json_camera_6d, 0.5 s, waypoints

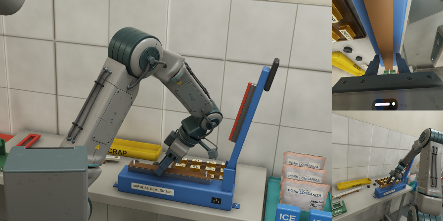R -14 169 1415, -57 71 42, -24 34 -91, 40. Base. Camera 1602, 5 -93 -36
{"arm": {"position": [-0.014, 0.169, 1.415], "rotation": [0.787, 0.617, 0.024, -0.239, 0.340, -0.909], "gripper": 0.040}, "base": [0.000, 0.000, 0.000]}

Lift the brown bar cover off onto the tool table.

{"arm": {"position": [-0.013, 0.170, 1.416], "rotation": [0.788, 0.615, 0.023, -0.239, 0.341, -0.909], "gripper": 0.000}, "base": [0.000, 0.000, 0.000]}
